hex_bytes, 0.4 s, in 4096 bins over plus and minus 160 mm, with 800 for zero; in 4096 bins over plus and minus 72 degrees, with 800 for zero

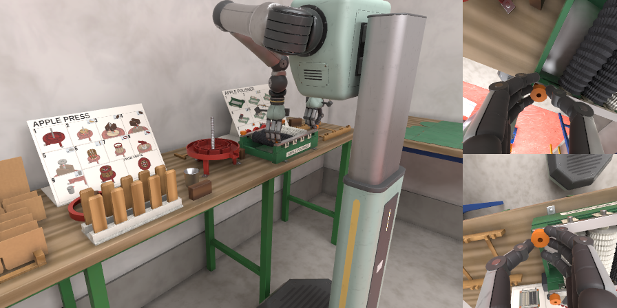R 409 386 1485, 1 100 0, -79 0 -61, 19, tips 0 -18 144, 23 16 146, 0 19 147, -23 7 144. L 186 386 1262, 0 100 0, 43 1 90, 20, tips 0 18 145, 23 -10 144, 0 -19 146, -23 -16 146. Base. Camera 499, 0 34 94, 100 1 0

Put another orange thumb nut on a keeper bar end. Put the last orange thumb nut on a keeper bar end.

8257C58097F67FCD39F718008008008008008008008008008008008007E484F80D807808D4BF5F800800800800800800800800800800800800800800800
